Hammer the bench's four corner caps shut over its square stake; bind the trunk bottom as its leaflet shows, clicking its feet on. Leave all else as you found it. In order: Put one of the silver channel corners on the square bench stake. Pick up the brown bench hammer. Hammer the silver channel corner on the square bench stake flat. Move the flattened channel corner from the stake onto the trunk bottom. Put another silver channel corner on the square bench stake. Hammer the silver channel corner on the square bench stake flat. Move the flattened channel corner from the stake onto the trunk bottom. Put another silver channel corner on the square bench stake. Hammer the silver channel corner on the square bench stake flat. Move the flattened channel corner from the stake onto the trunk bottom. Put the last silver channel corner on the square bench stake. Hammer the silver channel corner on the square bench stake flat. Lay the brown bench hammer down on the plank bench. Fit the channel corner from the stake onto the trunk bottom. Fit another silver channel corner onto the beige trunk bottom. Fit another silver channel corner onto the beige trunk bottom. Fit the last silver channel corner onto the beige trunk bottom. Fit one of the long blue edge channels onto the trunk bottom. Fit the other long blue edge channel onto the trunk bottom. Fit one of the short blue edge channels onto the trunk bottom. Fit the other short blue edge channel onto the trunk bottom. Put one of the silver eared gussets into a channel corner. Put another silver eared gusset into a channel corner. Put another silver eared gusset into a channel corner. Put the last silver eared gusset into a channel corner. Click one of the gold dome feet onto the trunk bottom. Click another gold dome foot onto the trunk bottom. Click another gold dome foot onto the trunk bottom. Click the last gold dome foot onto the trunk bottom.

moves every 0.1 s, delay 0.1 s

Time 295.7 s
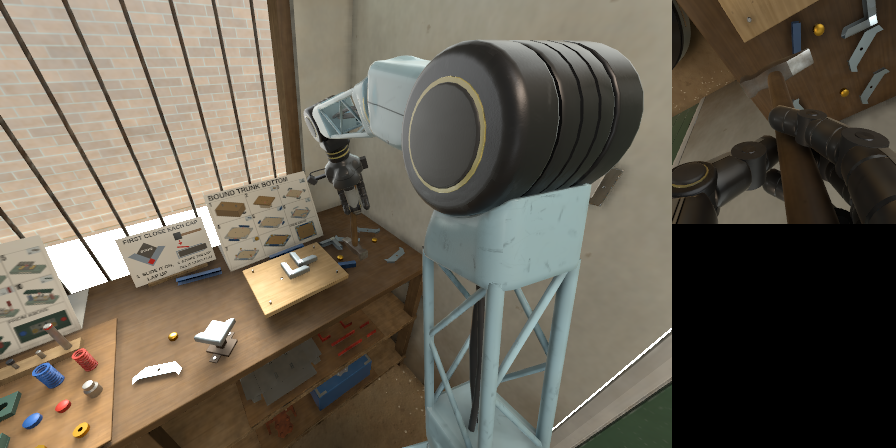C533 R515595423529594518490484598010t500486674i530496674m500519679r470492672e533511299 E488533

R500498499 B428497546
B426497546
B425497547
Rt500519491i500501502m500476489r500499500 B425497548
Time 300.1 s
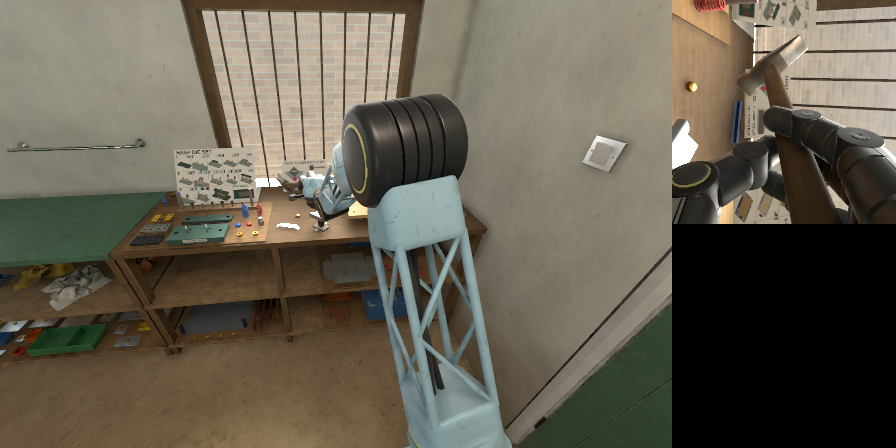C533 R473606481465517592501402519006t500487675i530492673m500516678r470490671e519523328 E488533

R526526491517505512500
R530529484516505512500
R532530480515506512500i500510505m500473485
R531529476514506510500
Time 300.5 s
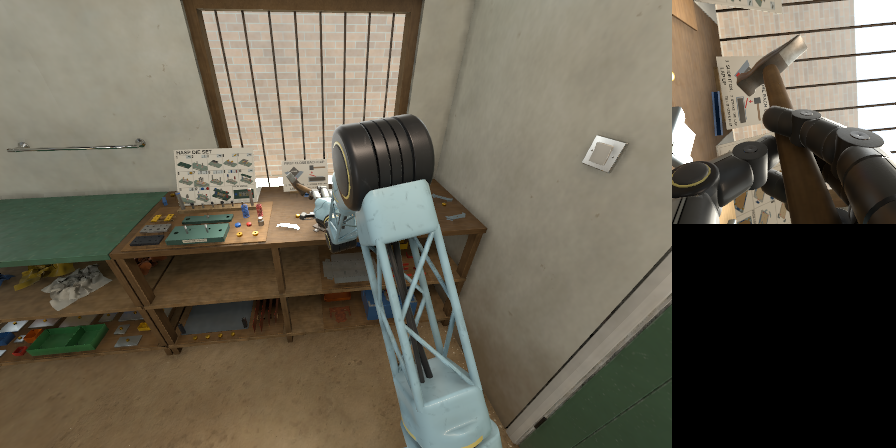C533 R486618476471491595519402497006t500487675i530492673m500516678r470490671e516533342 E488533

R528527476513505509500
R522521479511504506500i500511506m500475487
R515514484509503504500
R507506491
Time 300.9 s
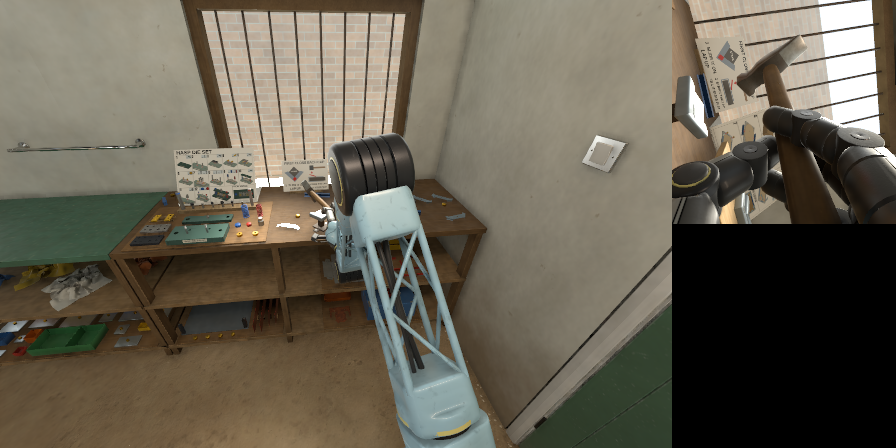C533 R497628467479477595526405483006t500487675i530492672m500516678r470490671e514541350 E488533

hold
hold
hold
R503498501500499507500
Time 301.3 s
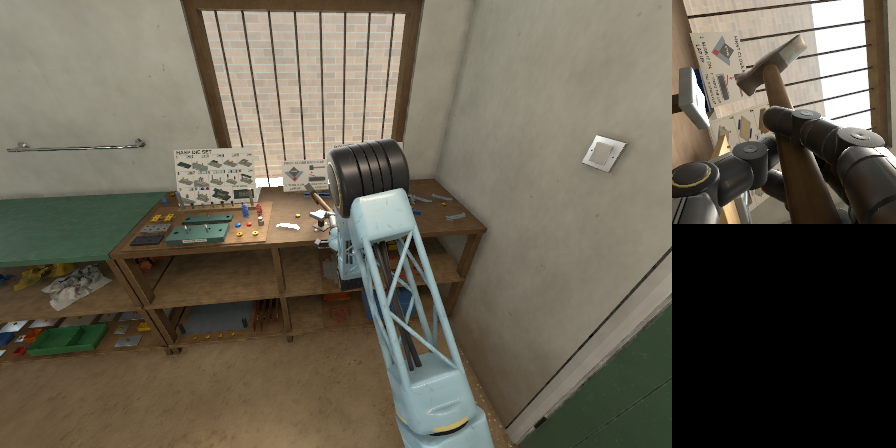C533 R498630466480475595526405481006t500487675i530492672m500516678r470490671e514542351 E488533

R506499502496499512500
R510499504491498517500i500512507m500474486r500499499
R510500504488497520500m500475487
R511500504488497521500
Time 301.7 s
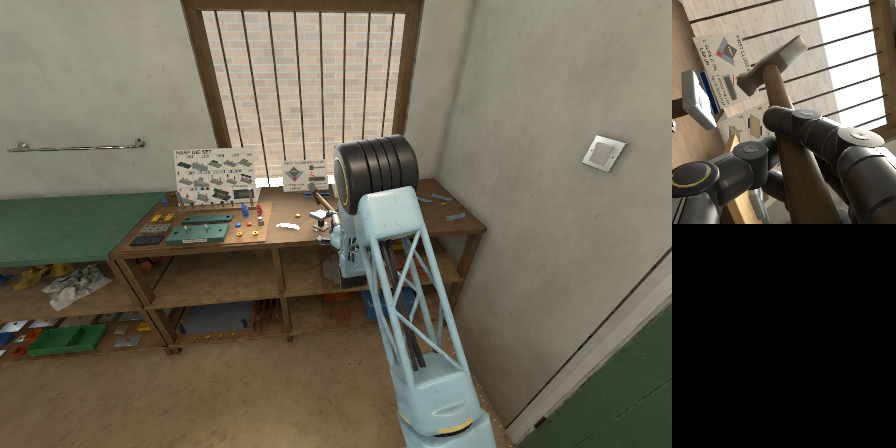C533 R501630467481483597541409492006t500487675i530492673m500516678r470490671e520537348 E488533

R511500504488497520500
R509500504491497516500
R507499502494498512500
R503499501498499507500
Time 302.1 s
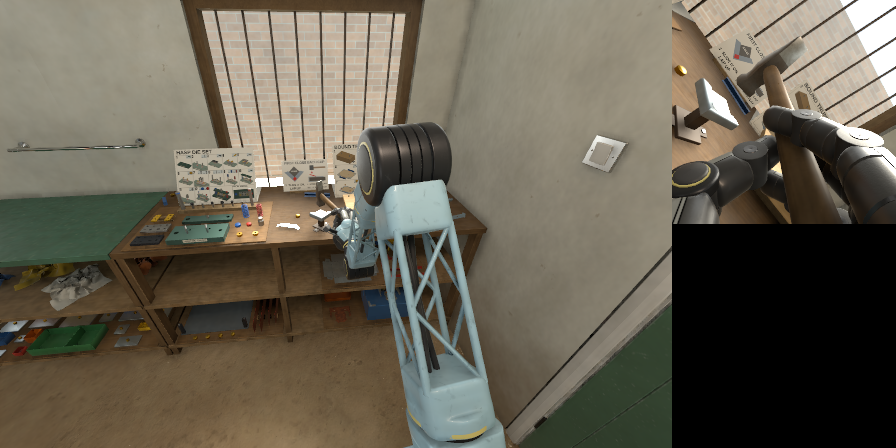C533 R505631469480496598561422510006t500487675i530492673m500516678r470490670e527532345 E488533

R501498500
hold
hold
hold
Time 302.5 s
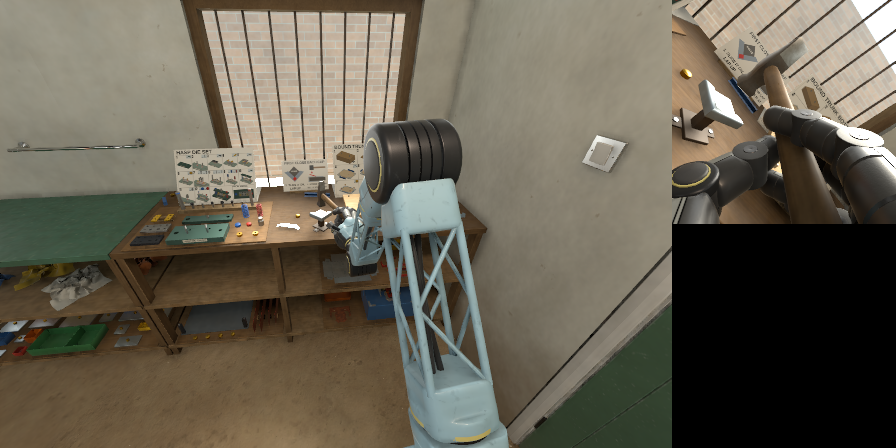C533 R505631469480499598564424512006t500487675i530492673m500517678r470490670e528532344 E488533

hold
R500490496506500502500
R501480492510500503500i500513507r500500501
R502469487514500504500
R503462485517500505500
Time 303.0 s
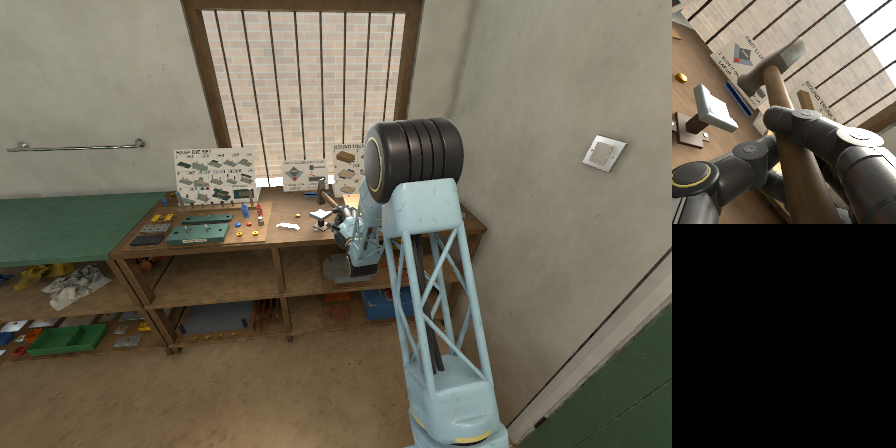C533 R505628467480494598564424509006t500487675i530492673m500517678r470490671e528531343 E488533

R504453482521500506500
R505447479524500506500
R505444478525500507500
R504447479525500507500
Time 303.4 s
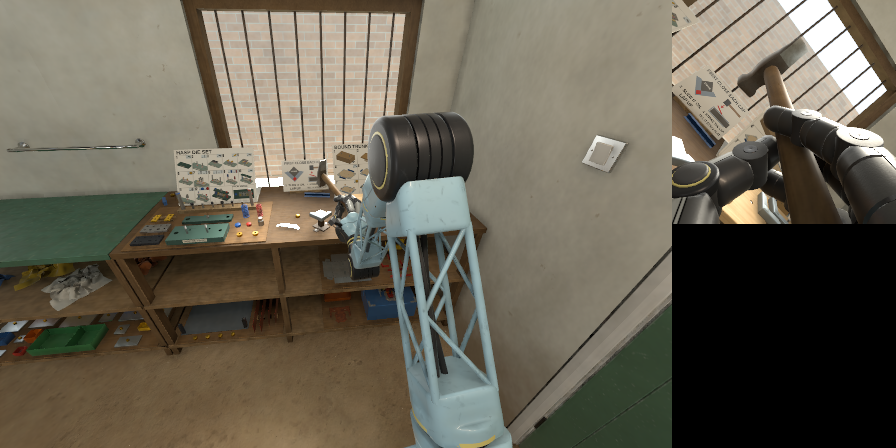C533 R507609460481471594568427491006t500487675i530492673m500517678r470490671e529529340 E488533

R503454483522500506500
R503462486518500505500
R503470489514500504500
R502482495510500503500
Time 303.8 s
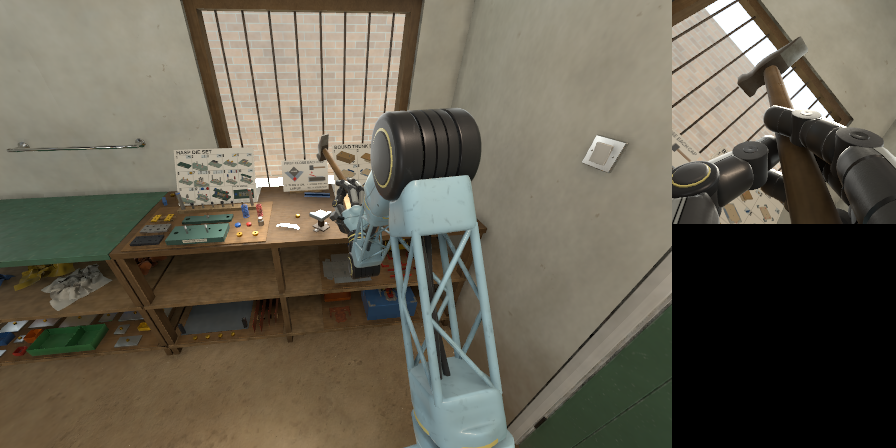C533 R509589451483445581573437473006t500487675i530492673m500517678r470490671e530527338 E488533

R499511508501500501500
R495545523490500498500
R491593537475501495500r500501500
R490630543465501492500e486537543
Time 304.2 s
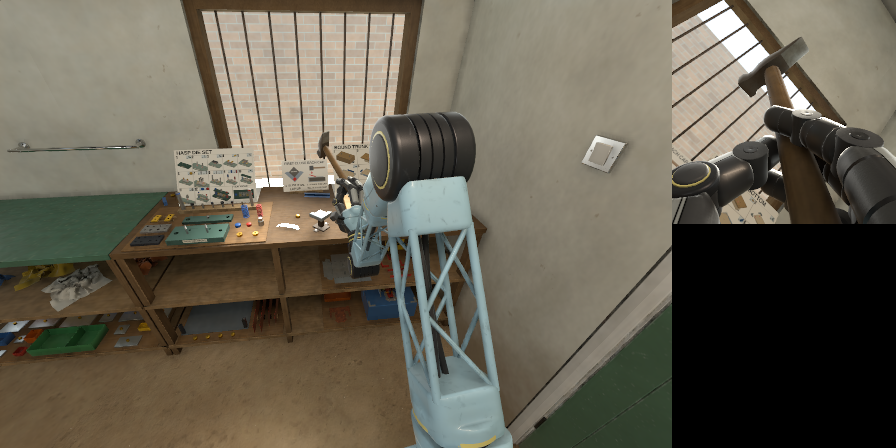C533 R508599456482451585572434477006t500488675i530492673m500517678r470490671e529533345 E488533

R492654533459501490500e485543545
R495642521463500491500e488540539
R495542521488500498500t500522488i500498498m500483494
R493444526513500505500
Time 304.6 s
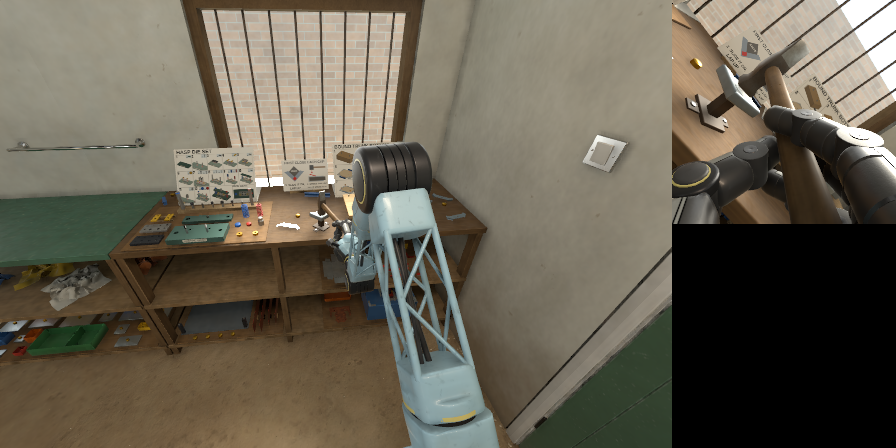C533 R505651469480496598562422510007t500488675i530493674m500518679r470491671e524546359 E488534

R496422511t500519489m500479492
R502456489503500501500i500502502
R506489477495500499500t500519490i500501501m500477491
R505494480496500499500
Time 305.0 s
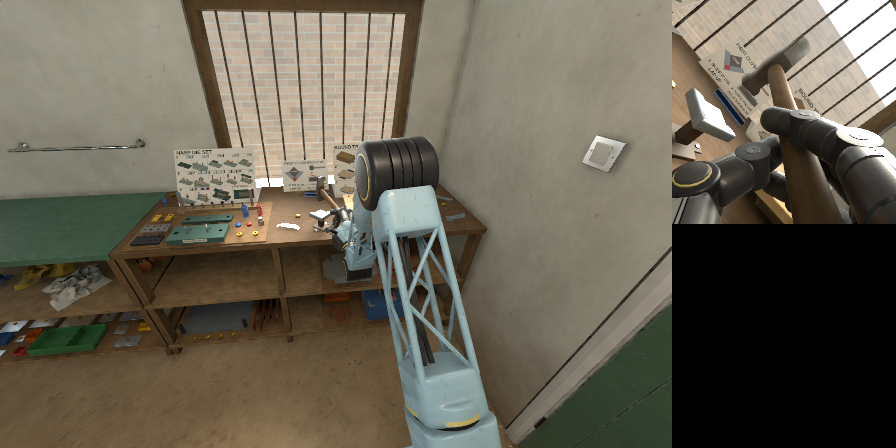C533 R504633472480489597564423505006t500490673i530490672m500519679r470491671e526537350 E488533

R503494488499500501500
Ri500503502
R500498500
hold
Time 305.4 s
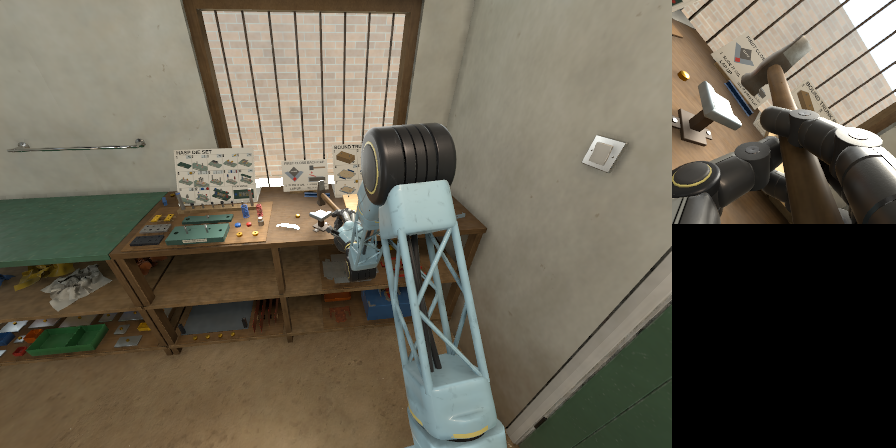C533 R505632467480494598563423509005t500490674i530490672m500518679r470491671e527534346 E488533

R500497500504500502500
hold
R501493498505500503500
R502482493509500504500
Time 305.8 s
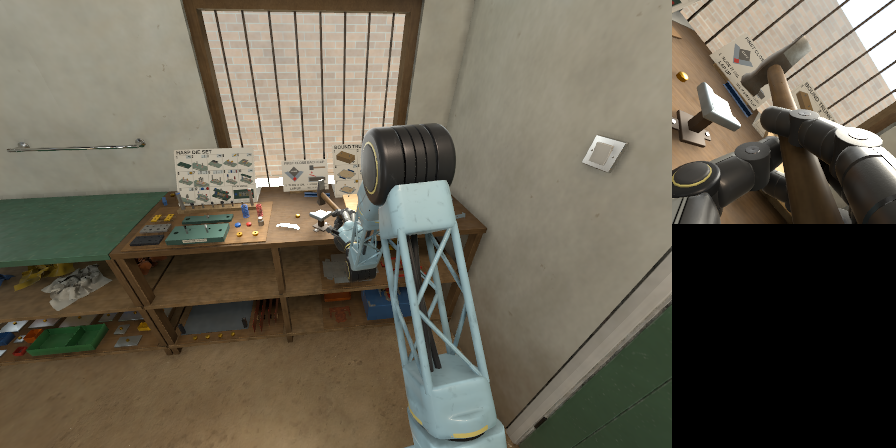C533 R505632467480493598563423508005t500490674i530490672m500518679r470491671e527534347 E488533

R503468488513499505500
R503456484517499506500
R505445480520500506500
R505436477523500507500t500519490i500504502m500477490
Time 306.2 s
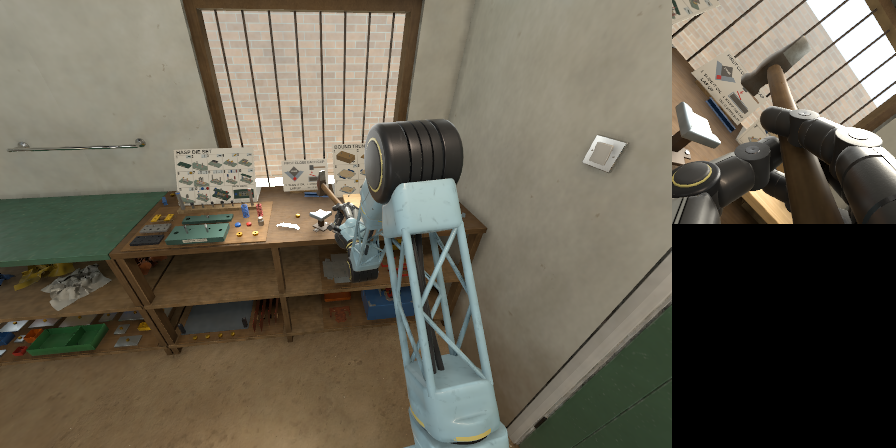C533 R506620463480481596567425499005t500490674i530490672m500518679r470491671e529531344 E488533

R505436476524499507500
R504442479522499507500
R503455485518500506500
R502466489514500505500
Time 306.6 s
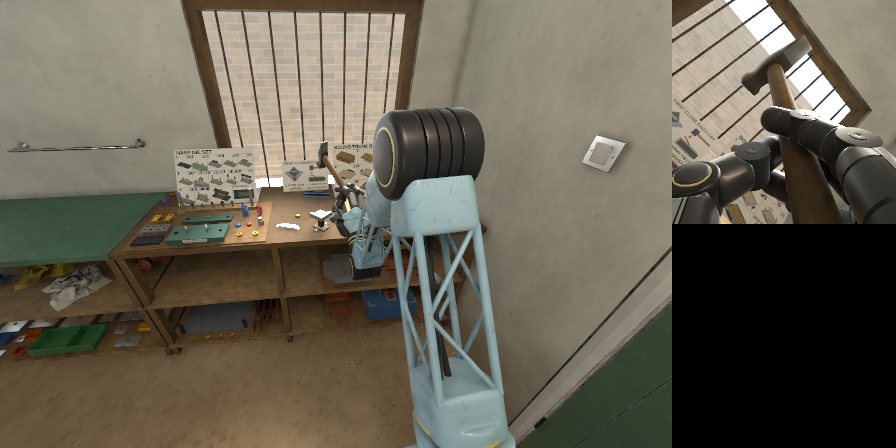C533 R508596453481454587572433481005t500490673i530490672m500518679r470491671e531526337 E488533

R500492499506500503500
R497523514496500500500i500505503m500476489r500499500
R494567530483500497500e490517526
R491610541471500494500
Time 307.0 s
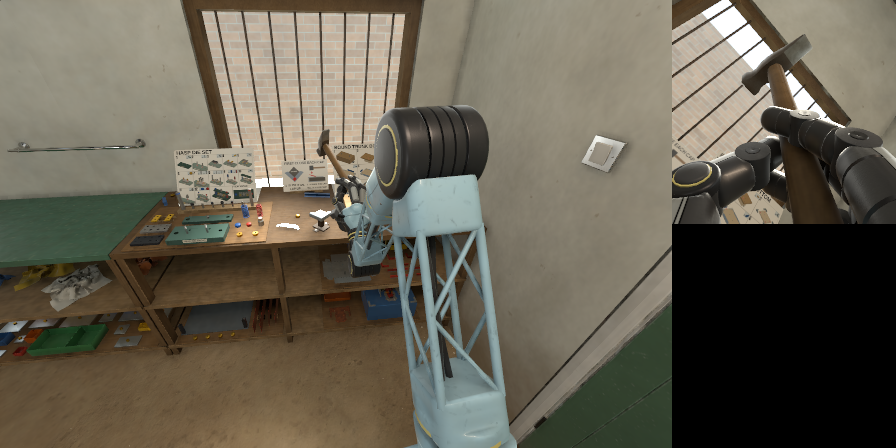C533 R508595454482452586573435479005t500490673i530490672m500518679r470491672e530529341 E488533

R491641538463500491500
R494654527459500490500
R496594519i500506504m500477490
R493484525504500502500t500520489i500500501m500480492
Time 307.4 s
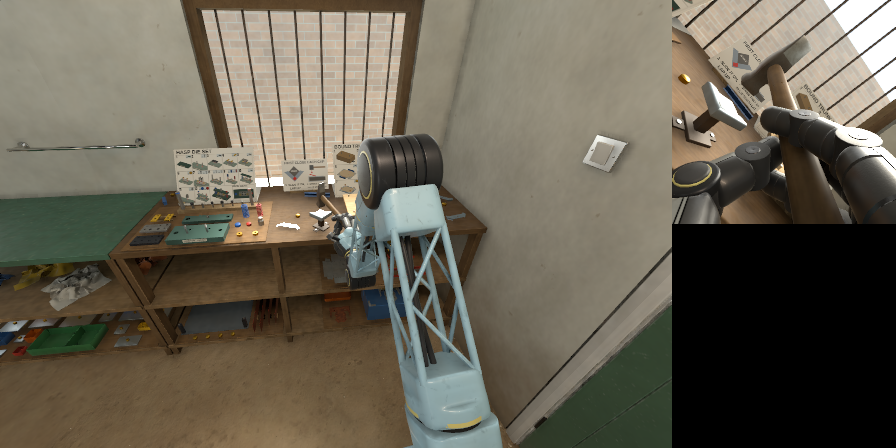C533 R504645468479496598564424511005t500490673i530490672m500518679r470490672e526541355 E488533

R496404512524500507500e503475476
R506375476532501509500e507459459
R514376444535500510500e510458455
R515392441533500509500
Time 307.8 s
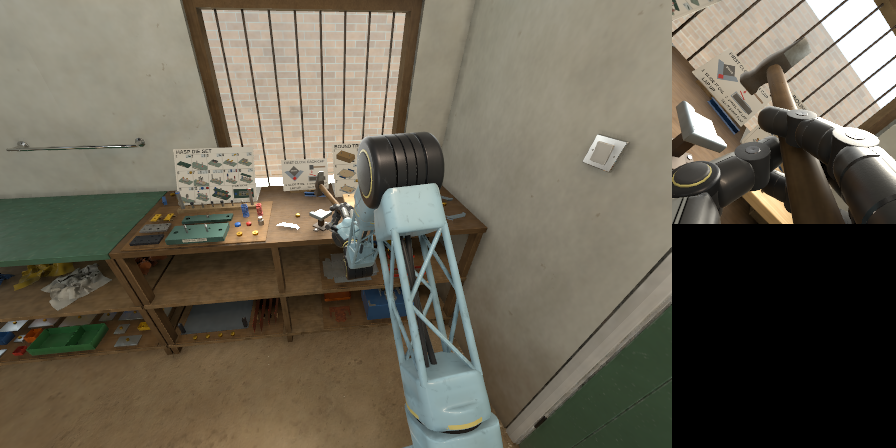C533 R504622470480477595568427497005t500490673i530488671m500518679r470490671e527536349 E488533

R512412454528500508500
R506449474518500505500
R502482492
hold
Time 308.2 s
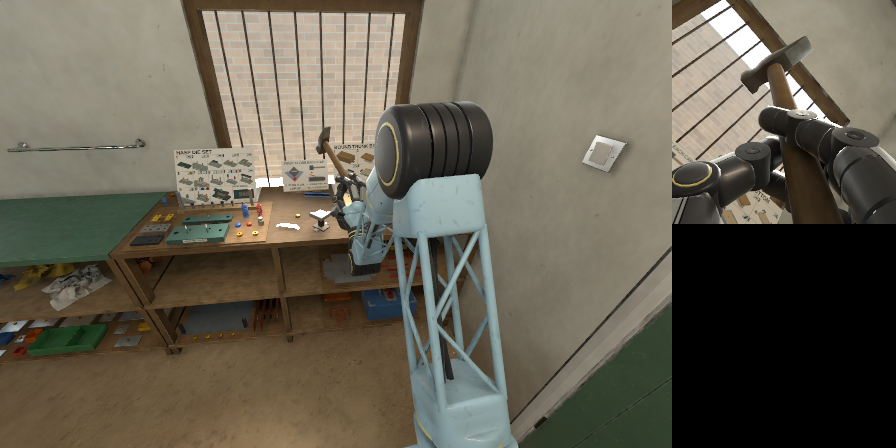C533 R509586450483445582574438474005t500490673i530488672m500518679r470490671e531525335 E488533

hold
R499518510501502498500
R497547522495504494500
R493594537481503492500
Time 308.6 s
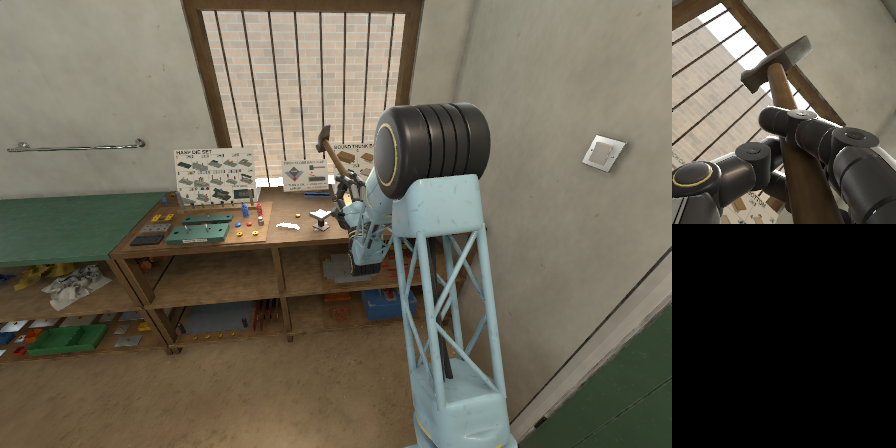C533 R509588451483445582573437473005t500490673i530488672m500518680r470490671e530526337 E488533

R491629540467501491500
R493653532459500490500e487538543
R495641520462500491500
R494542520489500498500
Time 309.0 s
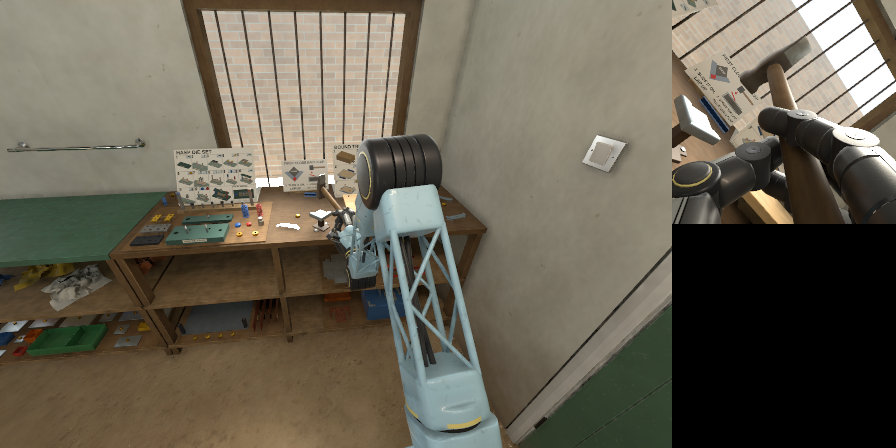C533 R505646467479492598560420506005t500490673i530488671m500518679r470490671e524546358 E488533

R493436524516500506500
R500377496531500509500t500516492i500502501m500478492
R510366458536500510500t500519490i500505502m500480492
R515383438535500510500
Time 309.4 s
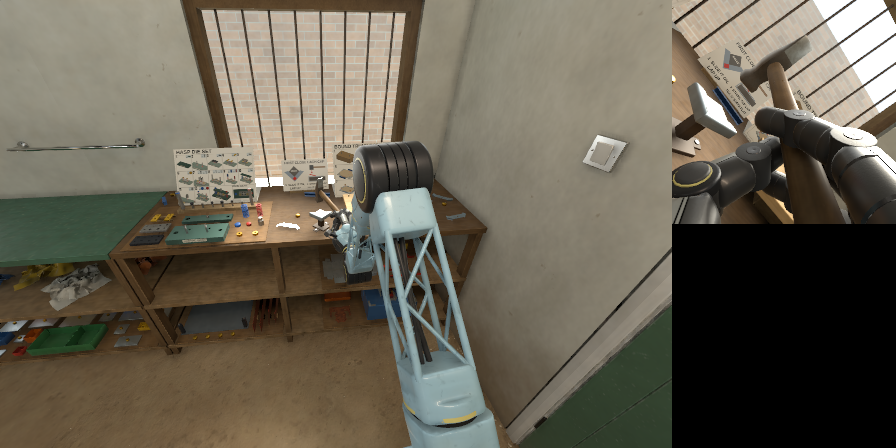C533 R504622469481472594564424491004t500491673i530486670m500518680r470490672e527536349 E488533

R513396444533499509500e507469463
R509428463524500507500
R504465483514500504500
hold
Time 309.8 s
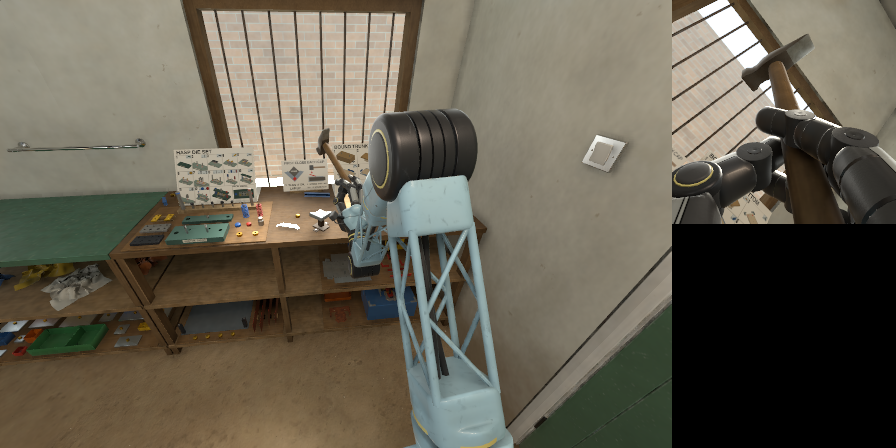C533 R509585450485440579571438467003t500492673i530486670m500518680r470490672e529527338 E488533

hold
R498520511496501499500i500505504r500499500
R496550525486502496500
R493597539474501493500
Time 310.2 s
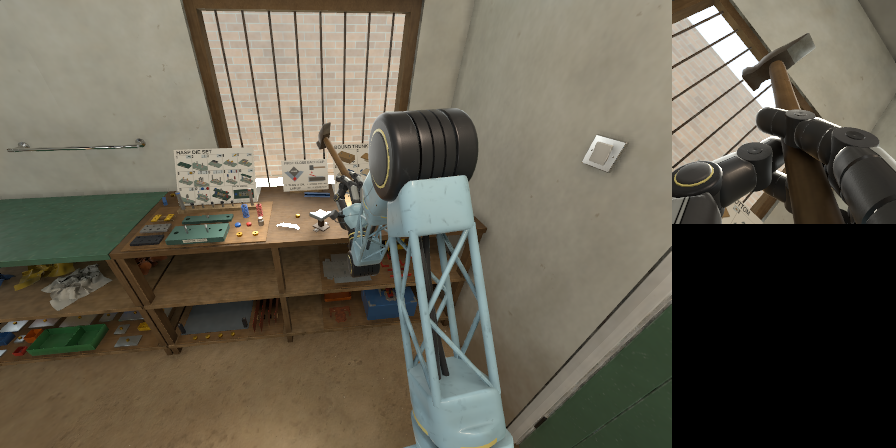C533 R509591453484444581569435469003t500492673i530487670m500518680r470490672e528530342 E488533

R491629541465500492500
R493653531459500491500
R495641519462500491500e488535536
R495543520488500498500
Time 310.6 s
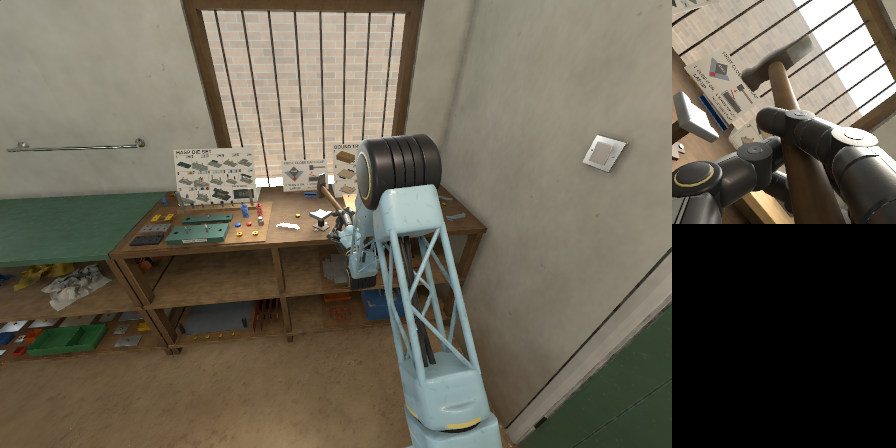C533 R506646467480492598559419505003t500492673i530487671m500518680r470490672e524546358 E488533

R493445527514500504500i500503501
R496430515
R502469494505500502500i500507503
R505509479496500501500
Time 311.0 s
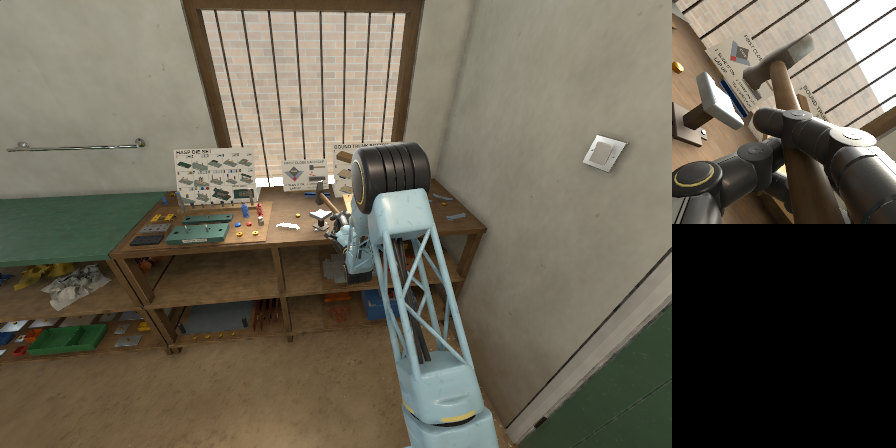C533 R504636474480486597560420501003t500493673i530485669m500519680r470490672e524542355 E488533

R506515478495500500500
R504513484
R502516493500500501500
R500517499
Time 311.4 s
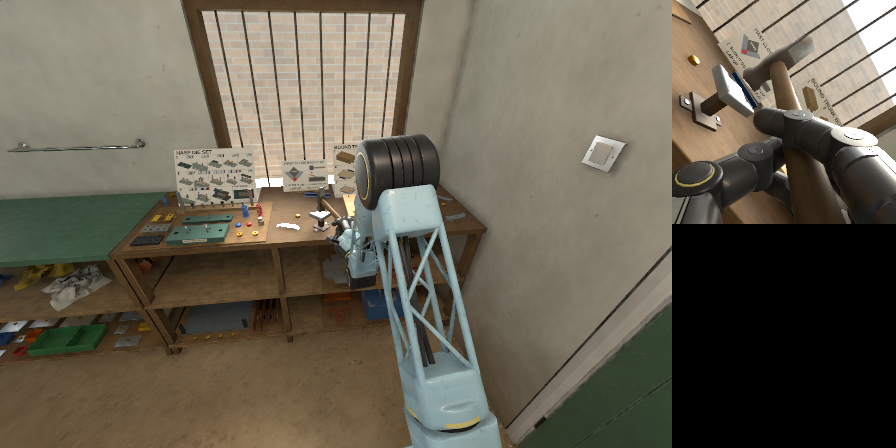C533 R505643467480494598558419507003t500493673i530485669m500518680r470490672e525541354 E488533

R500514500i500508504m500478491r500499499
R500508500
hold
R500495500
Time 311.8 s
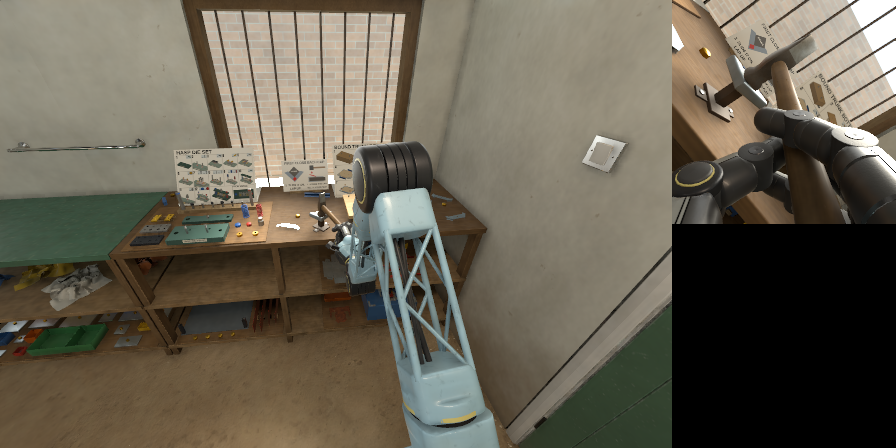C533 R506648467480495598558419508003t500493672i530486669m500519680r470489671e525544357 E488533

R500490500
R500485500
R500482500i500508505
R500477500
